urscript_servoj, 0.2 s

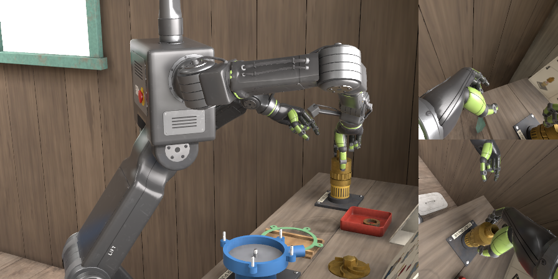R joints 104 41 -124 102 109 -27 -20, 478 -100 123, 1 1 -100, 39 92 1, 62, tips 15 9 125, 24 85 126, 6 85 125, -10 40 66, -22 39 60. L joints 21 31 -37 130 2 -80 102, 482 105 151, 44 -57 -69, -80 -60 -2, 32, tips 15 -14 124, 15 -80 125, 6 -44 74, -10 -40 66, -22 -39 60. Torso joints 434. Base. Camera -317 -1534 641, 26 93 -27, 96 -28 -2
servoj([1.8205, 0.7135, -2.1617, 1.7863, 1.9100, -0.4768, -0.3547]) # right
rq_move(91) # right
set_thumb([0.015, 0.009, 0.125]) # right
set_index([0.024, 0.085, 0.126]) # right
set_middle([0.006, 0.085, 0.125]) # right
set_ring([-0.010, 0.040, 0.066]) # right
set_little([-0.022, 0.039, 0.060]) # right
servoj([0.3579, 0.5408, -0.6406, 2.2674, 0.0395, -1.3918, 1.7785]) # left
rq_move(170) # left
set_thumb([0.015, -0.014, 0.124]) # left
set_index([0.015, -0.080, 0.125]) # left
set_middle([0.006, -0.044, 0.074]) # left
set_ring([-0.010, -0.040, 0.066]) # left
set_little([-0.022, -0.039, 0.060]) # left
set_torso([0.434])
set_base([0.000, 0.000, 0.0000])

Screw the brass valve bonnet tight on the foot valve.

servoj([1.6050, 0.7371, -1.8655, 1.6530, 2.0340, -0.7648, -0.8014]) # right
set_thumb([0.015, 0.008, 0.125]) # right
set_index([0.024, 0.085, 0.125]) # right
set_middle([0.006, 0.086, 0.125]) # right
set_ring([-0.010, 0.041, 0.066]) # right
set_little([-0.021, 0.039, 0.059]) # right
servoj([0.3555, 0.5414, -0.6417, 2.2651, 0.0374, -1.3881, 1.7795]) # left
rq_move(169) # left
set_thumb([0.015, -0.015, 0.124]) # left
set_little([-0.021, -0.039, 0.060]) # left
set_torso([0.435])
set_base([0.000, 0.000, 0.0002])
